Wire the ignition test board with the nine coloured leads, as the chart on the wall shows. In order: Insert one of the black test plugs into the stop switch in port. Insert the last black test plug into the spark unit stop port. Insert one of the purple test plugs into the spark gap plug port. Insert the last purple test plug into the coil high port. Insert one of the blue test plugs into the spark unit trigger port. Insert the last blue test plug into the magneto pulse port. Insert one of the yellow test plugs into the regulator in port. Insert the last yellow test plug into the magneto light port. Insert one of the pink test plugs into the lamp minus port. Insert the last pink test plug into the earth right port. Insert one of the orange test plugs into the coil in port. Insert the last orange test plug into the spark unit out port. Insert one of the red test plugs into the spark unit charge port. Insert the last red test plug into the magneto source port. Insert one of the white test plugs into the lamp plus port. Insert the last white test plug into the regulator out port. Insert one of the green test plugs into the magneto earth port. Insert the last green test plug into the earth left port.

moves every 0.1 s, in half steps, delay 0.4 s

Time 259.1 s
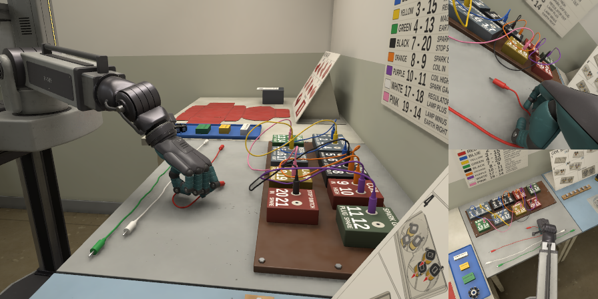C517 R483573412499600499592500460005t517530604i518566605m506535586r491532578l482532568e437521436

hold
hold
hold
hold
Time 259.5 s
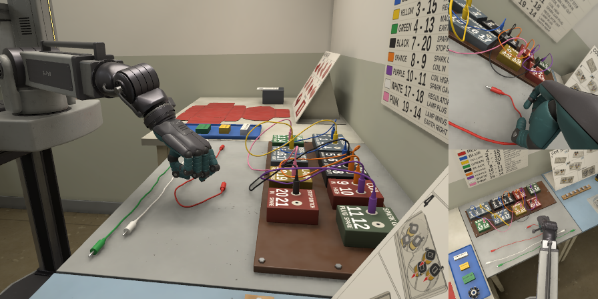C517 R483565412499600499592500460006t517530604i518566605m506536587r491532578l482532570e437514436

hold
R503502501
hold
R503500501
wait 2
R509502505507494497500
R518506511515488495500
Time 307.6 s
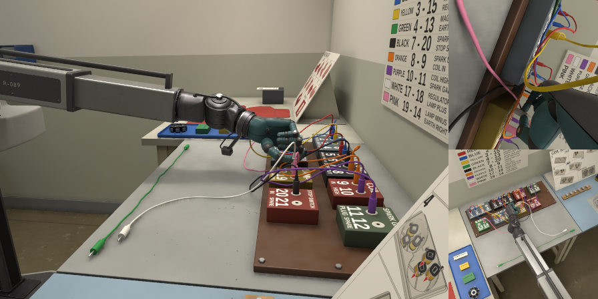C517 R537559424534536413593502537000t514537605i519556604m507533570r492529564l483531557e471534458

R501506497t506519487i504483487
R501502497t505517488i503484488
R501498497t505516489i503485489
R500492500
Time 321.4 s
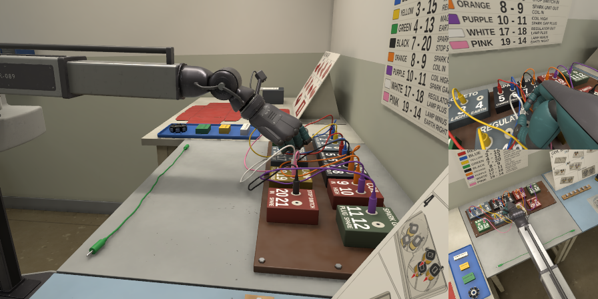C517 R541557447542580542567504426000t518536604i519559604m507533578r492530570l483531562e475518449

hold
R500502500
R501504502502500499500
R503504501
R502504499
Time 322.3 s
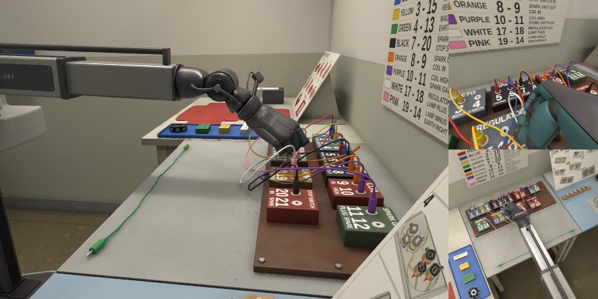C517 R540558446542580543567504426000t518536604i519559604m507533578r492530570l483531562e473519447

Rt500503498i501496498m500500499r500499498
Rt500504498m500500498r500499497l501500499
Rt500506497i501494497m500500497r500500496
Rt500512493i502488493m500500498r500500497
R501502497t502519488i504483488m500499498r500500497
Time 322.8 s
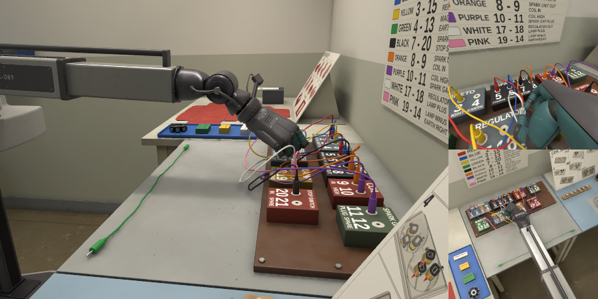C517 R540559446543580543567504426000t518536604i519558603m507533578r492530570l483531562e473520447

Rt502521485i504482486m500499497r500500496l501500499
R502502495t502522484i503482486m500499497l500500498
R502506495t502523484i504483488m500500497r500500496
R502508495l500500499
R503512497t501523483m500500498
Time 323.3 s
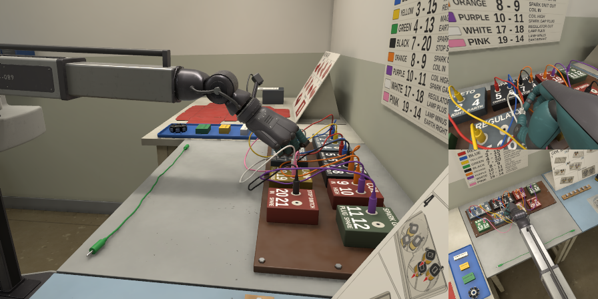C517 R540559446542580543567505426000t518536604i520557603m507533575r492529568l483531560e473520447

R501512497
hold
R503508497
hold
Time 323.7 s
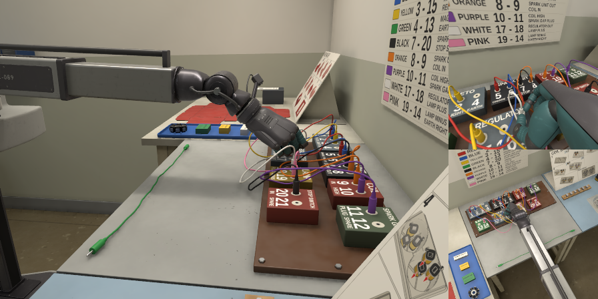C517 R540559446542580543567505426000t519536605i519555603m507533571r492529565l483530558e473520447

hold
R501502497t501522483i504485488r499500498l501501500
R501500497t500517488i502488492r500500499l501500500
R501500497t500506497i501496498
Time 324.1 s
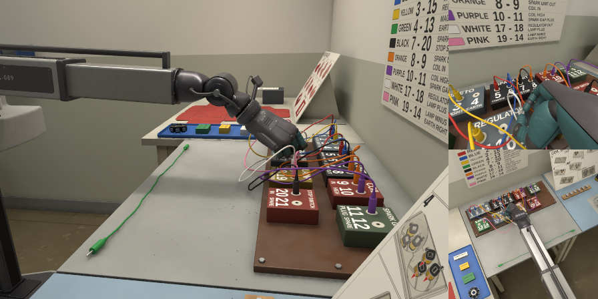C517 R540560446543580543567505426000t519536605i519555603m507533570r492529564l482530557e473521447

Rt500499500i499500500r500500501l500500501
Ri499501500
Rt500499500
Rt500499500i500501500
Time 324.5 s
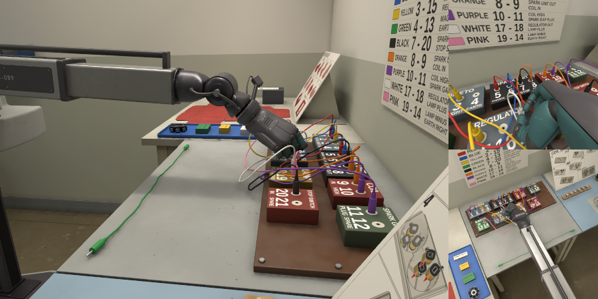C517 R540560446542580543567505426000t519537605i520555603m507533570r492529564l483531557e473521447

Rt500496499i500503500r500500499
Rt500493500i499508501m500500504r500500503l500500504
Rt499494500m500501507r499501507l500501505
Rt499499499i499504501m499502509l500501508
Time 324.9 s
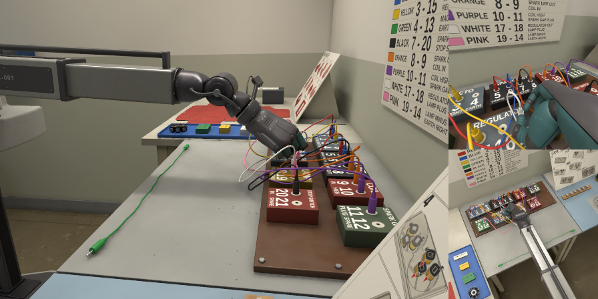C517 R540560446542580543567504426000t519535606i519557603m507532570r492529565l482531558e473521447

Rt499502499m499503509r499500503l500501505
Rr500501503l500501504
Rm500501503r500501503
Rm500501503r500501503l500501502
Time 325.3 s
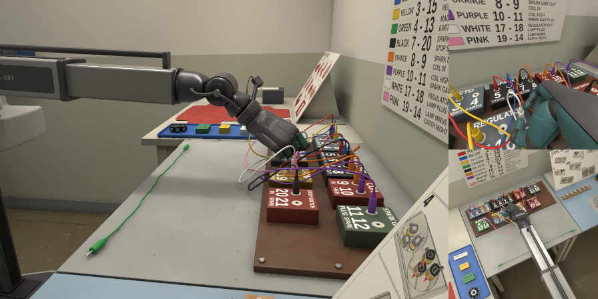C517 R540560446542580543567504426005t519528605i518564604m507533575r492530570l482531562e473521447

Rm500501503r500501503l500501502
hold
R503500501500500504500m500501502r500500502l501500504
R503502503500500509500m500500502
R505502502500500509500m500500502
R505502502499498507500
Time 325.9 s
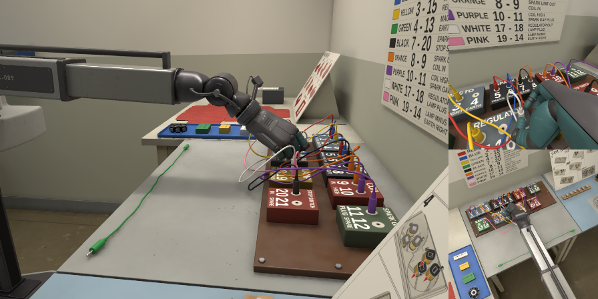C517 R540560446542580543567504426004t518531604i518565605m506536584r492531576l482532567e473521447

hold
hold
hold
Rt500503500i501497500
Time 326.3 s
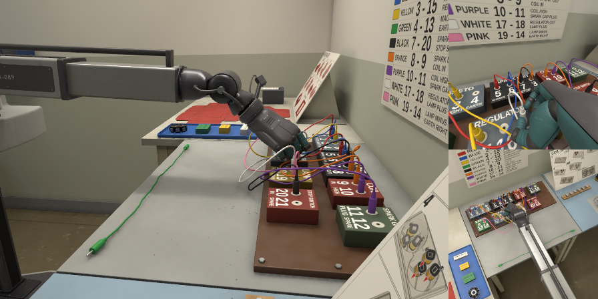C517 R540560446539582543566507426005t518531604i518565605m506536586r492531579l482532570e475519448

Rt500505500i501495500
Ri501495499
Ri501495499
Rt500497500i501495499
Rt500501498i500497498
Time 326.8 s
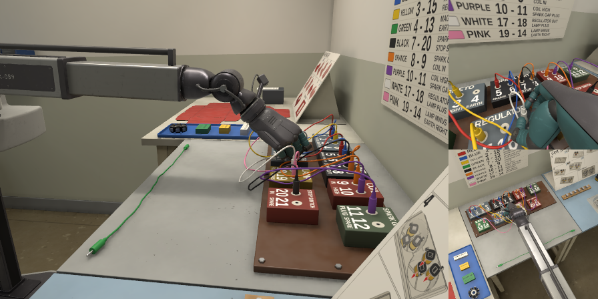C517 R540561447537583543567508426002t518532604i519563605m506536587r492531579l482532571e476519448

Rt501510493i501491493m500499497r500499496l501500497
Rt502519488i503485488m500498496l501499496
Rt503519488i504484488m500498496r500499496
R498500496t502520487i504482487m500498496r500499496l501499496
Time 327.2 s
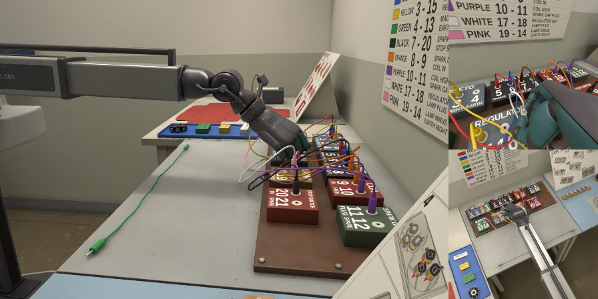C517 R540561447537583543567508426000t518533605i520558604m506536587r492531579l482532571e476519448

R498500496t502521487m500498496r500499496l502499496
Rt502521486m500499496r500499496l501500496
Rm500499496r500499496l501500496
Rm500499496r500499496l501500496
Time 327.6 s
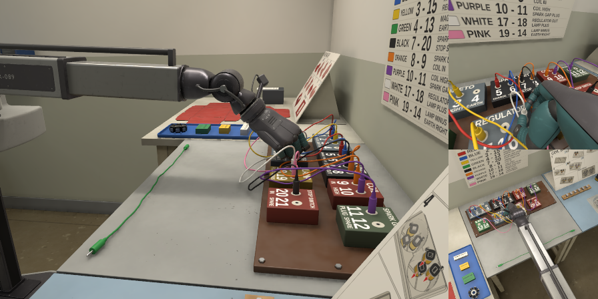C517 R540561447537583543567508426000t518536604i519557603m507534583r492530575l483531567e476519448

Rm500499496r500499496
R501504497503500503500m500499496r500499496l500500497
R503508497505500506500
R503512497505500506500m500500497r500500496
R503516497
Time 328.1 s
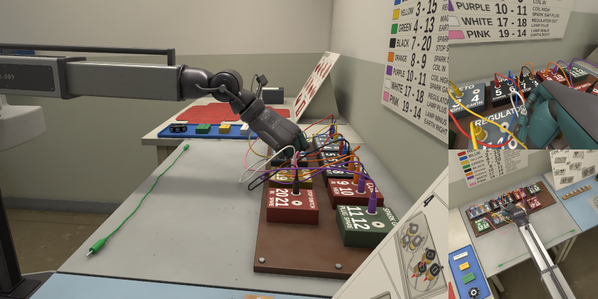C517 R540561447537583543567508426000t518536604i519557603m507532577r492529570l484531560e476519448

R501518497
R502520499m500501498r500501498
R502522499
hold
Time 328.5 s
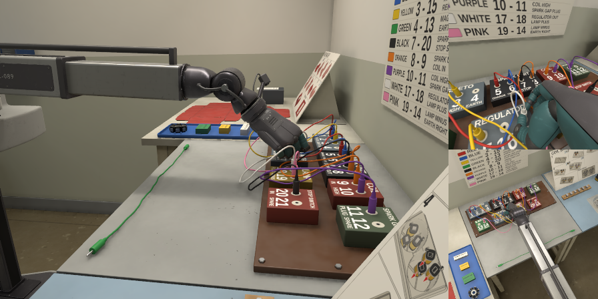C517 R540561446535582545566512426000t518536604i519557603m507532573r492528566l483531557e477518446

Ri504482486m500500499r499500498
hold
hold
R502510499t500519487i504484489
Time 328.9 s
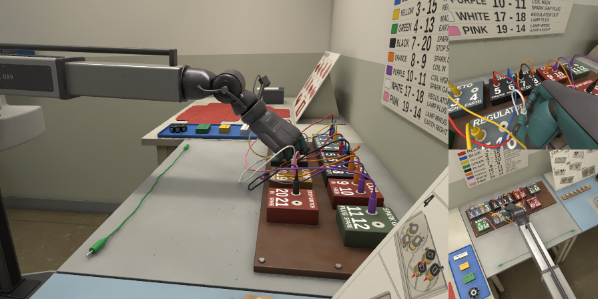C517 R540562446535582545566512426000t520536604i520556602m507532571r492529565l483531557e477520446

R500504500t500518488i503485490
R500498500t499516489i503486491
R500492500t499516490i503486491
Rt500515490i503486491
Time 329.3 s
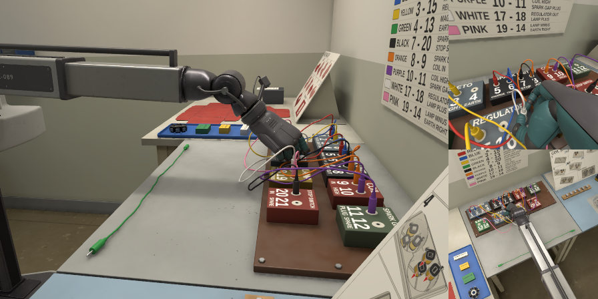C517 R540562446535582545566512426000t520536604i520556602m507533570r492529564l483531557e477520446

Ri503487491
Rt501514490
Rt501514491
Ri503487492
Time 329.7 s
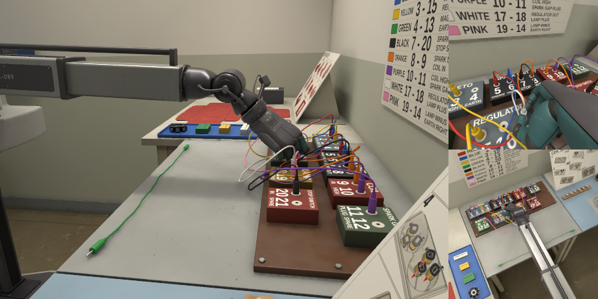C517 R540562446534583545566513426000t519536605i519557603m507533570r492529564l483531557e477519446

hold
R499496498
hold
R499496498
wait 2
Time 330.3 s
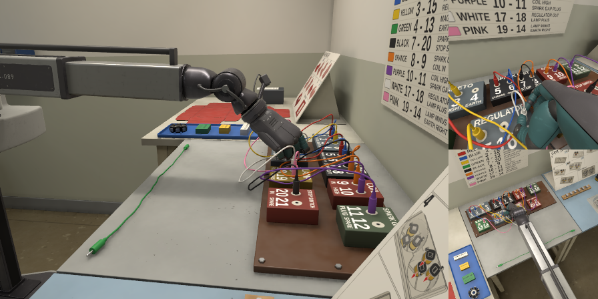C517 R540561446534582545566513426000t518536605i519557604m507533570r492529564l483531557e477519446

Rt501507496i502493496r500500499
R499496498t501500500i500500499r500501500l501500500
Rt500499500i500501500r499500500l499500500
Rr500500499l499500500
Rt500499499r500500499l501500500
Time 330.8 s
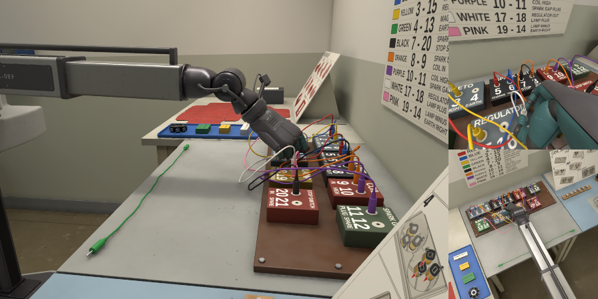C517 R540561446534582545566513426000t518536605i519557604m507533570r492529564l483531557e477518446

Rt500499500i500501500l501500500
Rt500495500i499504500m500500501r500500501l501500501
Rt499494499i498507500m500501508r500500503l500500506
Rt500496498i499505500m500501511r499501510l500499507
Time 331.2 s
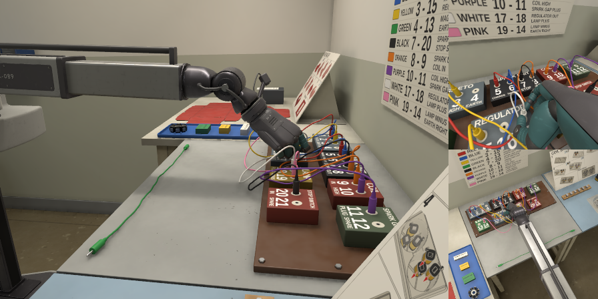C517 R540561446534582545566513426000t518535606i519559605m507533570r492529565l482531556e477518446

R500500500t500500499i500502500m500501508l500501507
Ri500499500r500501505
Rt500502500m500501503r500502505l500502507
Rr500501503l500501506
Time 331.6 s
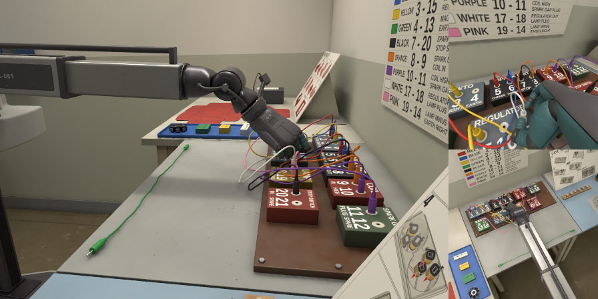C517 R540561446534582545566513426004t517529605i518564605m507533575r492529567l483530559e477518446

Rm500501503r500501503
Rm499501503l500501502
Rm499501503l500501502
Rm500501503
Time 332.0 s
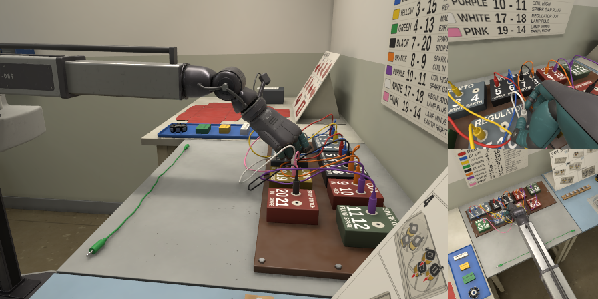C517 R540561446534582545566513426004t518530604i518565605m507534581r491531576l482532567e477518446

Rm500501502
R499502498m500501502
Rm500501501
R502500499
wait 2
R499500498497500497500
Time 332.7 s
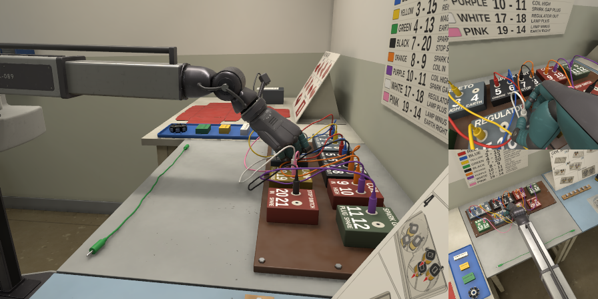C517 R540561446534582545566513426004t518531604i518564605m506535586r492531579l482532570e477518446

R500500500495500494500t500502500i500498500
R500502500496500495500t500505500i501495499
hold
R501500497i501495499
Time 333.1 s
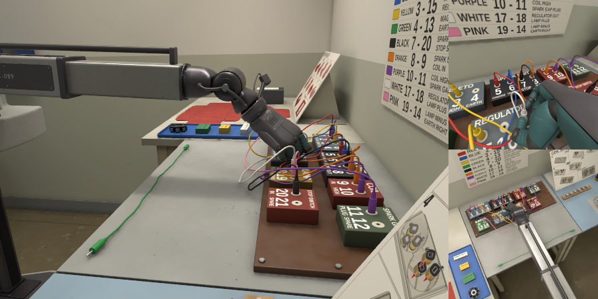C517 R540561446534582545566513426004t518531604i518564605m507536586r492531579l482532570e477518446

Rt500498500i500496499
Ri500499500
Rt501507496i501493496m500500498r500500497l500500499
Rt502515491i503487491m500498496r500499496l501499496
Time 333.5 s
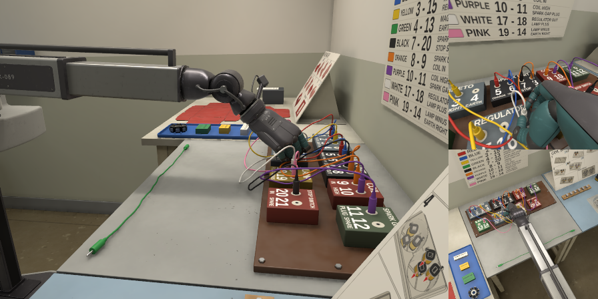C517 R540561446536583543567509426000t517535604i519561604m507536586r492531579l482532570e476519447

Rt502520487i504483486m500498496r500499496
Rt502518488m500498496r500499496l502499496
Rt502521487i504482487m500498496r500499496l501499496
Rt503521487m500499496r500499496l501499496
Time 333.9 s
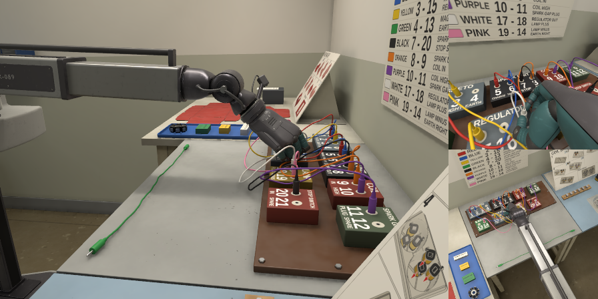C517 R540561446536583543567509426000t518535604i519557603m507536585r492531578l482532569e476519447

Ri504482486m500499496r500499496l501499496
Rt503520486m500499496r500499496l501500496
Rm500499496r500499496
R502502499m500499496r500499496l500500498
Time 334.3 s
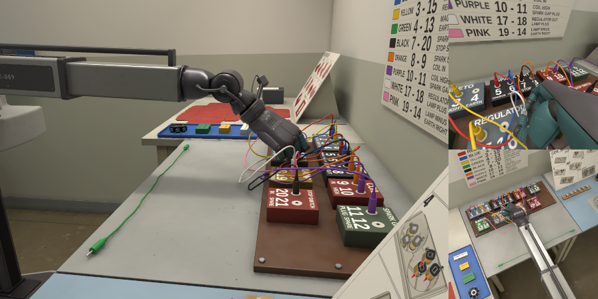C517 R540561447536583543567509426000t518536604i519557603m507533580r492530573l483531564e476519448

R504506498501500502500m500499496r500499496l500500498
R503510497503500503500
R503516497503500503500m500500497r500500497l500501499
R503520497
hold
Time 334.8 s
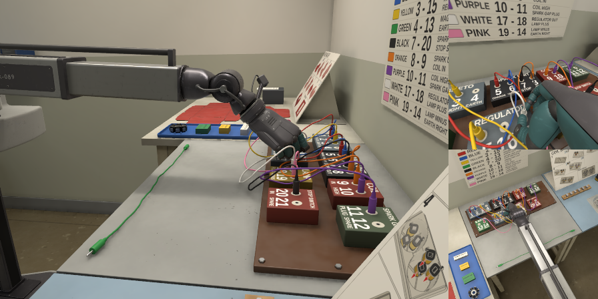C517 R540561447536583543567509426000t518536604i519557603m507532575r492528568l484530559e476519448

Ri504483488m500501499r500501498
hold
Rt500522485i504482487r500501498
Rt500520486i504483488
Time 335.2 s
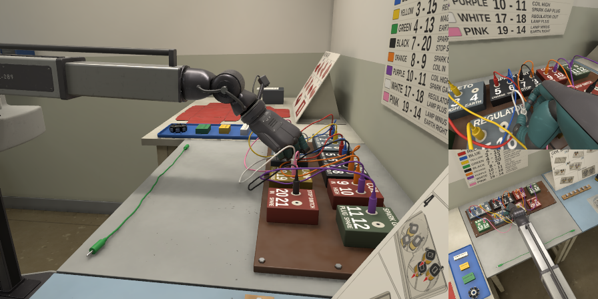C517 R540562446535582544567511426000t520536604i520556602m507532571r492528565l483531557e477520447

R503510501t500519488i504485490
R502506499t499517489i503486491
R502500499t499516490
R502496499i503487492
Rt500515490
hold
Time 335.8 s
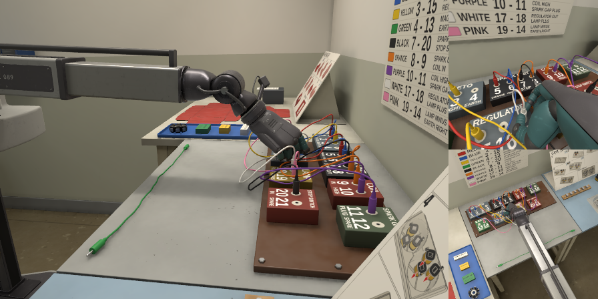C517 R540562446535583544567511426000t520536604i519556602m507533570r492529564l483531556e477520447

Rt501514491i503487492
hold
Rt500511493i502490494
Rt500504498i501497498r500500499
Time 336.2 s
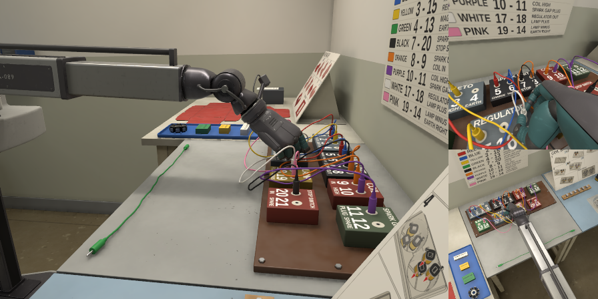C517 R540561446535583544566511426000t519536605i519557603m507533570r492529564l483531556e477519447

Rt500499500i499500500r499500500
Ri499500500r499500500
Rt500499500i499500500r500500499
Rt500499500i500501500r500500499
Rt501496501i500503500
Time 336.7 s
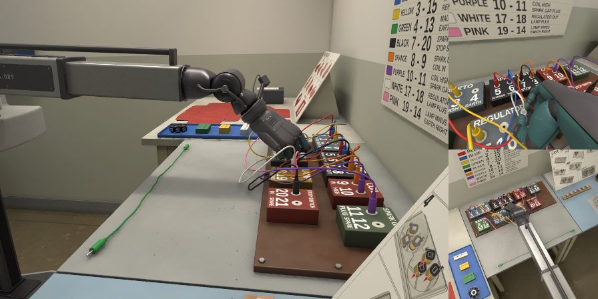C517 R540561446535583544567511426000t519536605i520558604m507533570r492529564l483531556e477519447

Rt500493500i499508501m500500504r500500503l500499504
Rt499493500m500501505r500501506l499500505
Rt499498498i499504500m500502511l500500506
Rt499502499m500502511l500500506
Ri500499500m499502509r499501508l500501509
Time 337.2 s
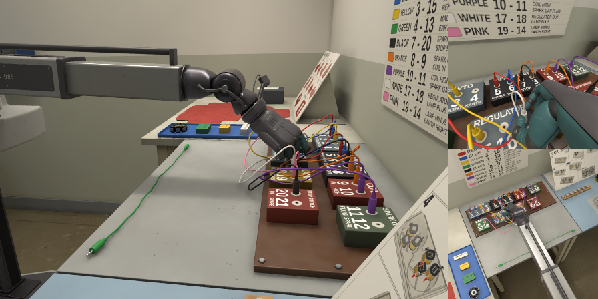C517 R540561446535583544567511426000t519532606i519560604m507533570r492529564l483531557e477519447

Rr499501507
Rm500501503
Rm500501502l500501502
R497500497m500501502
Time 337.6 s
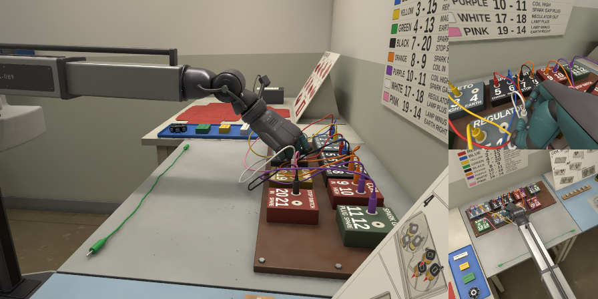C517 R540561446535583544567511426006t518529604i518566605m507534582r492530571l482531564e477519447

R476498491
R450494481
R428488472
R417482463
